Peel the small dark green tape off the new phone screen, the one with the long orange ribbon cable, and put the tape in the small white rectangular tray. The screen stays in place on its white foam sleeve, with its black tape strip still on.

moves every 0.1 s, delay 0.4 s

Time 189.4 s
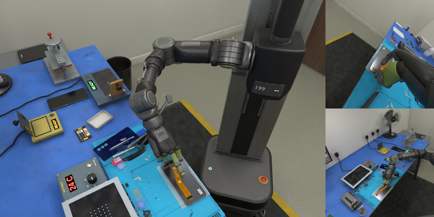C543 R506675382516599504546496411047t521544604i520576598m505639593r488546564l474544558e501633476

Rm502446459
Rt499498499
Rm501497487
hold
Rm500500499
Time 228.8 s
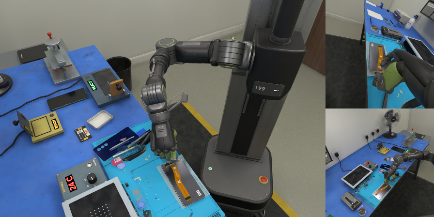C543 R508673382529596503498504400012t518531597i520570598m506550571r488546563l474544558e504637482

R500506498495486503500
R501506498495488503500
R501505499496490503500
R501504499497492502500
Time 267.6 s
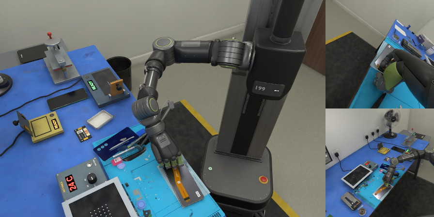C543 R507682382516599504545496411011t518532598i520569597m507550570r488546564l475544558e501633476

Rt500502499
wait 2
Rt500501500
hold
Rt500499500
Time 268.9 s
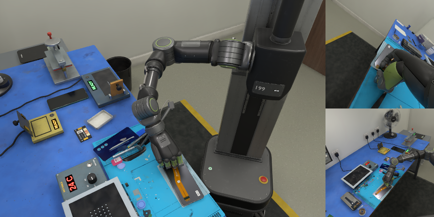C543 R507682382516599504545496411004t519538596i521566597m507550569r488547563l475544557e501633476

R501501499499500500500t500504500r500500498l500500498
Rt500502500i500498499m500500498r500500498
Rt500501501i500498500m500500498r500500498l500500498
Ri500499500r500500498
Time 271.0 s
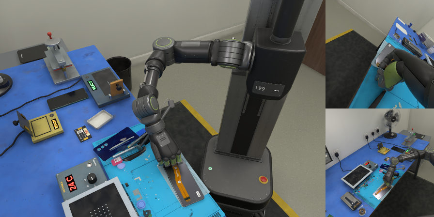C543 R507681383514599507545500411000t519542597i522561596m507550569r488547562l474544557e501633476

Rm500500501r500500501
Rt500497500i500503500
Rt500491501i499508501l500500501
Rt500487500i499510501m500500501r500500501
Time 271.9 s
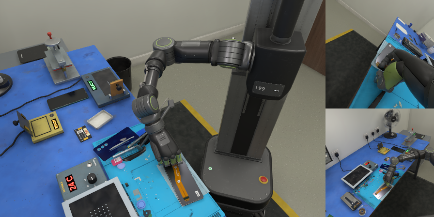C543 R507682384514599507545500411007t519535598i521567597m507550570r488547563l474544558e501633477

R500500501
hold
R500499501
R500497501
R500493500
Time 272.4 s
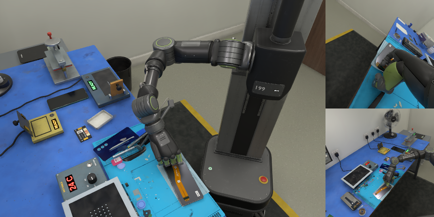C543 R507682384514599507545500411015t519529597i521571597m507550570r488547564l474544558e501633477

R500490500
R500486500
R500486500
R501491499
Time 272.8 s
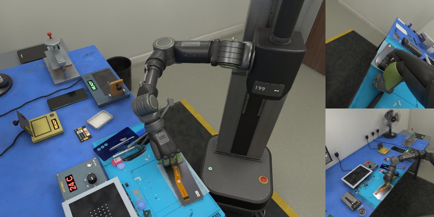C543 R506680384514599507545500411015t519529597i521571597m507550570r488547564l474544558e502633477

hold
hold
hold
R499499504502502502500
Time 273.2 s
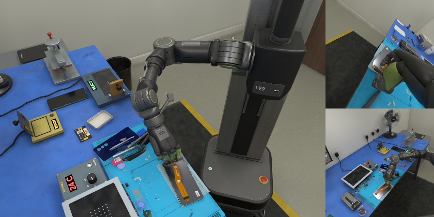C543 R506675384514599507545499411015t519529597i521571597m507550570r488547564l474544558e502633477

R497497507504504505500
R496495510505505508500
R495494511505506509500
R496495510504505508500
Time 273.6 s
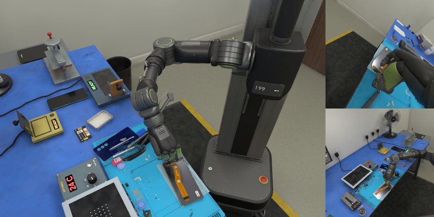C543 R506675384514599507545500411015t519529597i521571597m507550570r488547564l474544558e502633477

R497496507504504506500
R498498504502502504500
hold
hold
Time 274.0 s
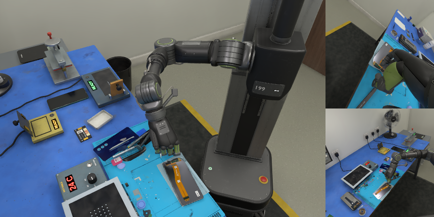C543 R504672389505599513538510408015t519529597i521571597m507550570r488547564l474544558e503635479

hold
Ri500501500
Rt511506502i499508503m499501505r500500501
Rt529519501i500528506m498509524r499501515l500499505
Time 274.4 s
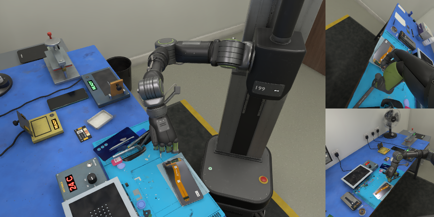C543 R503671390501599515535514407015t519529597i521571597m507550570r488547564l474544558e503635481

Rt539535492i502547498m498544540r497520537l497506523
Rt532547479i507547488m499579523r495561537l488535534
Rt507549470i507532484m500578498r494582509l484564517
Rt494535476i506512492m501548483r496566488l485558499
Rt491517489i503504496r499525489l494530490
Rt494503500i502499502m500501499r500504497l499507495
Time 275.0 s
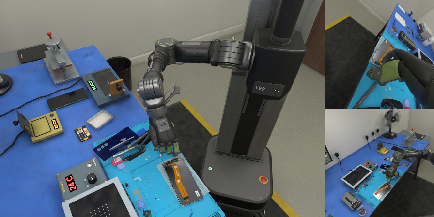C543 R503671390501599515535514407018t546544600i520598604m505559597r487548581l475544565e503635481

Rt496493509i502491509m500461516r502478512l500497503
Rt490486514i503484513m501422501r504438506l506467510
Rt482482514i502482513m501420468r506421475l514441492
Rt482487509m500450454r505442454l515444469
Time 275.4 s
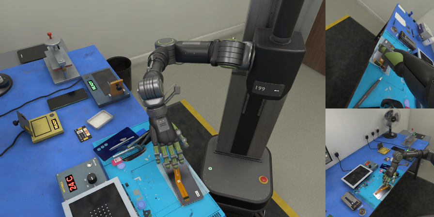C543 R503671390501599515535514407024t557592570i528629590m505635596r482627593l458605584e503635480

Rt487491505i500492504m500484467r503477460l515472461
Rt494495502i500493503m500498488l506495476
Rt497497502m500500494r500500495
R501502500m500500496r500501496l500500497
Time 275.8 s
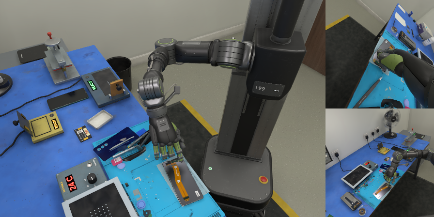C543 R503671390501599515535514407000t547580583i530615602m506562599r486566600l459570593e503635481

R501507501t499499500
R500513503501500500500t500500499
R500515503
R500513501e502507503
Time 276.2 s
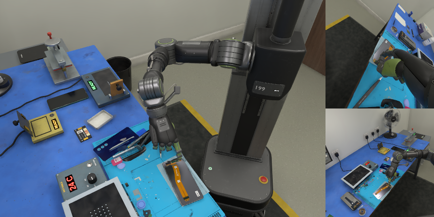C543 R503671390501599515535514407000t534571588i531605606m505547565r489543560l474542555e503635481

R500510500e501505501
R500506499
R501505500
R501504500
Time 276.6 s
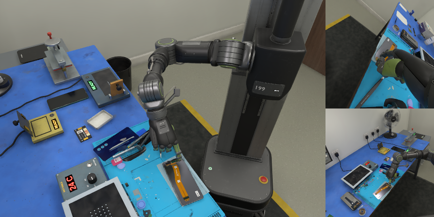C543 R503675391501599516535515407000t533571588i531604607m505546563r488544557l474542554e503636481

R501504500
R501504500
hold
hold
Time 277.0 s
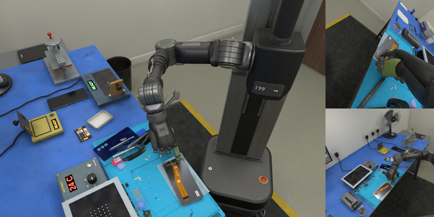C543 R503678391501599516535514407000t533571588i531604607m505546563r488544557l474542554e504637481

R501501500500500500500
R501500500499500499500i499500501
R501501499496500498500
R501503498493500498500
R501505499
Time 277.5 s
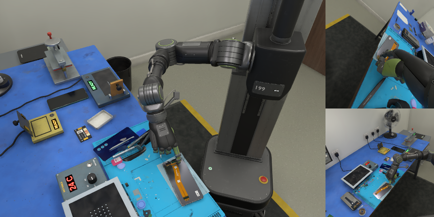C543 R503678391501599515535513407000t533571588i531604607m505546563r488544557l474542554e504637482

R501505499i500500499
R501506499500500500500i500497500
R500506500i501499500
R500507501i501500500
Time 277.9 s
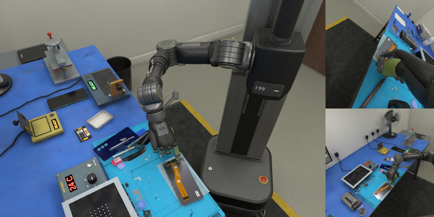C543 R503678391503600509535507407000t533571588i530604608m505546563r488544557l474542554e505639484

R500508500
hold
R501507500
hold
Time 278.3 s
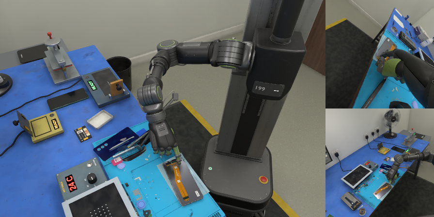C543 R503679390504600507535505406000t533571588i530604607m505546563r488544557l474542554e506640484

Ri499498501
Ri499497501
hold
hold
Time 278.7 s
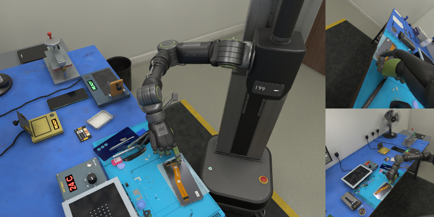C543 R503680390504600505535503406000t533571588i531606606m505546563r488544557l474542554e506640485

R501509501499500500500
R500511501495500498500i499496501
R500512502494500497500i499496502
R500511501494500498500
R500509501497500499500
Ri499495502
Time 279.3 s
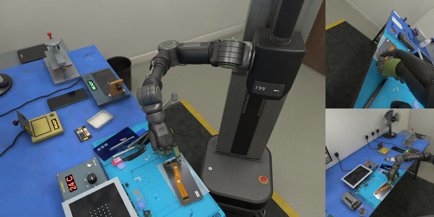C543 R503680390505600502535500406000t533571588i530605606m505546563r488544557l474542554e506641485

R501505500505500502500
R501504499507500503500i499494502
R501504499507500503500
R500506500504500502500i500494502
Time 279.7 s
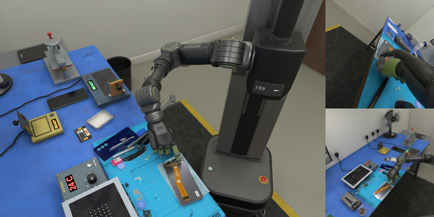C543 R503682390509599492535489407000t533571588i530606606m505546563r488544557l474542554e510645489

R500508501500500500500
R500510502496500498500
R500511502495500498500
R500510502495500498500i499494502
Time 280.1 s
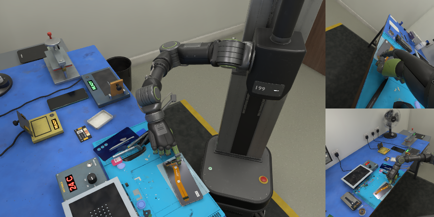C543 R503681390508600497535494406000t533571588i530605607m505546563r488544557l474542554e508644488

R500509501i499493503
hold
R501505500505500502500i499492503
R501504500507500503500
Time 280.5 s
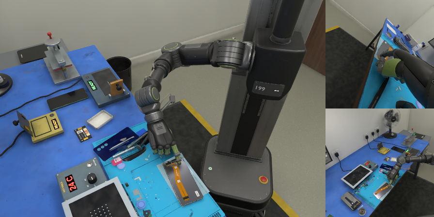C543 R503682390511599489534486407000t533571588i531606606m505546563r488544557l474542554e510646490

R501504499507500503500
R500506500504499502500i499492503
R500508501499500500500i499492503
R500510502496500499500
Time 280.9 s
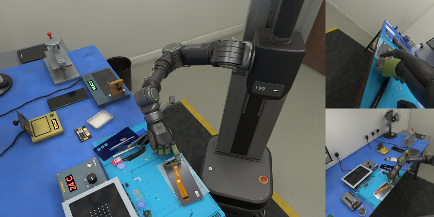C543 R503682390511599488534485407000t533571588i530605607m505546563r488544557l474542554e511647491

R500511502495500498500
R500511501495500498500
hold
hold
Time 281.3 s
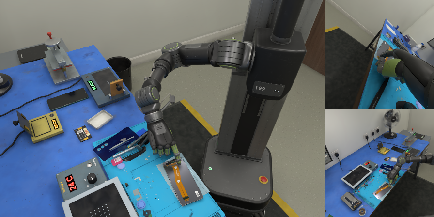C543 R503682390511599487534484407000t533571588i530605607m505546563r488544557l474542554e511646490

hold
R500508500500499500500i499491503
R500509500497500499500
hold
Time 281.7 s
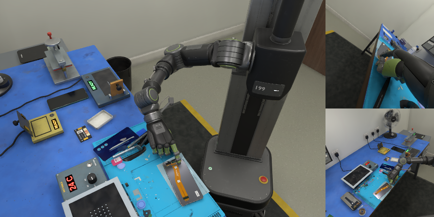C543 R503684390514597479533476409000t533571588i530605607m505546563r488544557l474542554e514649492

hold
R501506501503499501500i499491503
R500504501504499502500
R500503501505500502500i499490503
R500502501505500502500
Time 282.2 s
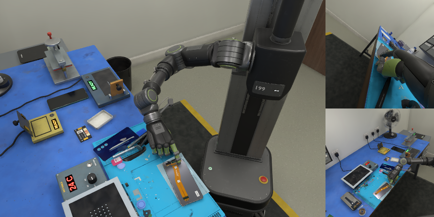C543 R503684390516595475533471410000t533571588i531605607m505546563r488544557l474542554e515651493

R500501501
R500501501504499502500
R500500501504500502500i499491502
R500498501505500502500
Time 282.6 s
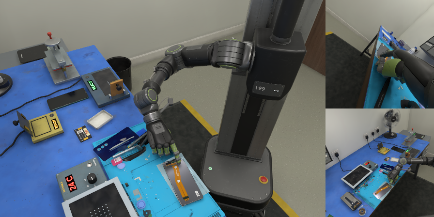C543 R503684390515596477533473410000t533571588i531605607m505546563r488544557l474542554e514650493

R501494501507500503500i499494501
R501488500510500504500
R501480498514500506500i499499501
R501476498515499506500i500504499
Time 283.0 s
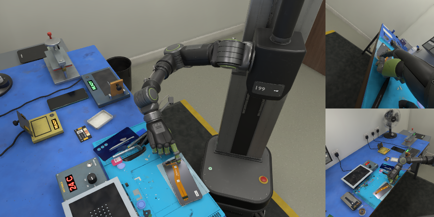C543 R503683390514597481534477409000t533571588i530602608m505546563r488544557l474542554e513649492

R501484498510500504500i501507498
R500494499504500502500i501506498
Ri501504499
hold
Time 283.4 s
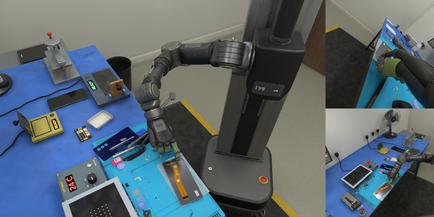C543 R503678391509599494534491406000t533571588i529596609m505546563r488544557l474542554e509644489

R501501500
R500496501500502500500
R498488502500507499500
R498484502500512499500
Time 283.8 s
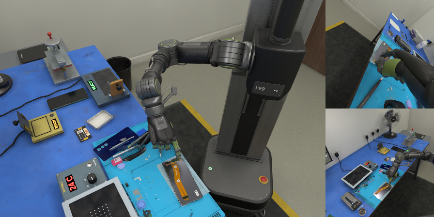C543 R503673391505600503535501406000t533571588i530604607m505546563r488544557l474542554e506640486

R498487502499516500500e506508506
R498493501499514500500
hold
hold
hold
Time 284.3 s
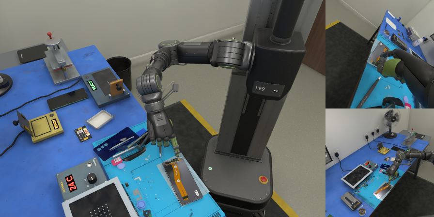C543 R502669391507600502526500404000t533571588i530604607m505546563r488544557l474542554e507640487

R501501500
Rt500494506i498500500
Rt497477518i494499501m501501502r500500501
Rt490450526i490497502m501502505r500501503l500500502
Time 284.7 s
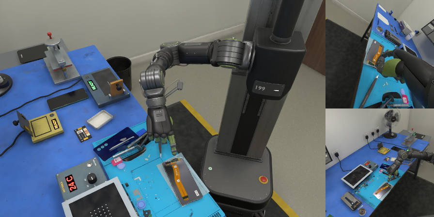C543 R501667392507600500514499401000t533571588i530604607m505546563r488544557l474542554e509643489

Rt488439521i489496502m501502506r500502505l500501503
Rt486448509r500502505l500501503
Rt490468500m500502504l500501503
Rl500501502
hold
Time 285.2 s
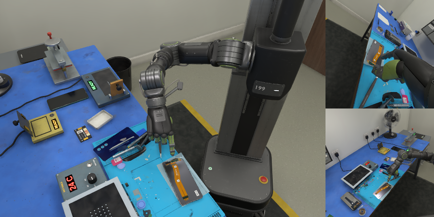C543 R501667392507600500514499401019t529541610i523603608m506548566r488545559l474542555e509643489

R501501500500501500500t499501499i500498501
R501504500500508500500t499508499i499493502
R501506500500515500500t500511495i500490498
R500503501500518499500t500510492i500490494
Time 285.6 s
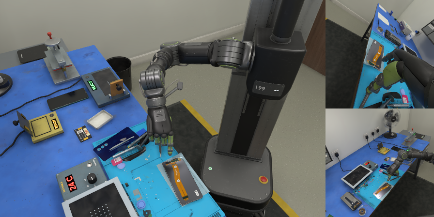C543 R501667392507600500514499401060t517499614i517600609m506550570r488546563l474544558e509643489

R499498501499519499500t502511486i502490488
R498496501499519500500t502511487i502491489
R498496502500519500500t502510491i502491493
R498497502500519499500t500510496i501490497
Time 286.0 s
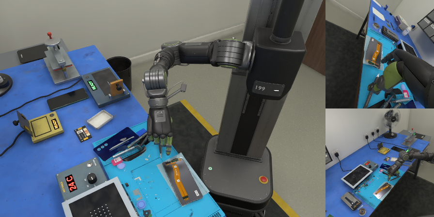C543 R501669392507600499501499400046t516508612i517590610m506550571r488546563l474544558e510643490

R498498502500519499500t500511499i501490500
R498499502500519500500t500503500i500499500
R499500501499519500500t500503499i500498499m500500498r500500499l500500499
R499501501499519500500t500498500i500497500m500501500r499500500l501500500
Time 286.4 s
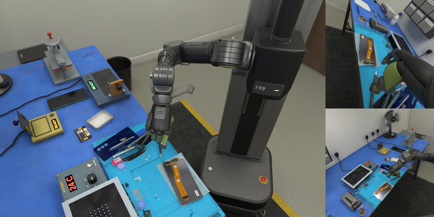C543 R500667393508600497474499403027t519521598i519578598m506550571r488546563l474544558e512644493

R498501502500519499500t500501500m500500501l501500500
R498502501500519499500t500503500m500500501r500500501l500500501
R498503501500519499500t500504500
R499504501500519500500
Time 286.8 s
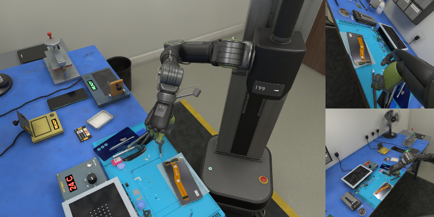C543 R499666393507600494449498414017t518528597i520573597m506550570r488546563l474544558e512644494

R499505502499519500500t501503498i501495498m500500499r500500499l500500499
R498505502499519500500t500501500i500499500m499500500r499500500e495499493
R498506502500519499500t500501499i500498499m499500500r499500500
R498507501500518499500t500500501i500502501m500500501r500500501
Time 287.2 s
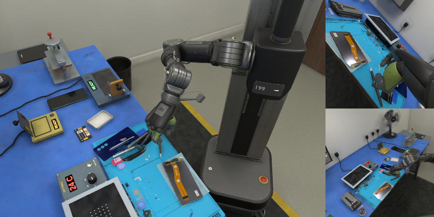C543 R498667394507599492428499430013t518530597i520570598m506550571r488546564l474544559e511642493

R499508501500518499500
R499509502500519500500
R498509502500519500500
R498510501500518500500
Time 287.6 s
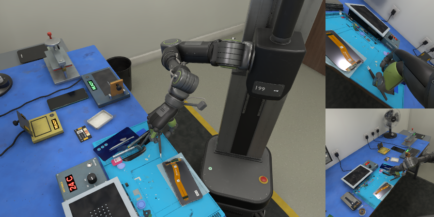C543 R497669395505599489412499452010t519532597i521567597m506550570r487546563l474544558e509641490

R498509501500516499500
R499508501500513499500
R500507501500510500500
R501511500
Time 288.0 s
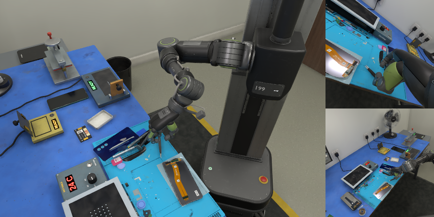C543 R496672395502599488403499477011t519532598i521569598m506550571r488546564l474544558e506638486

R501514500500502500500
R501511500
hold
hold
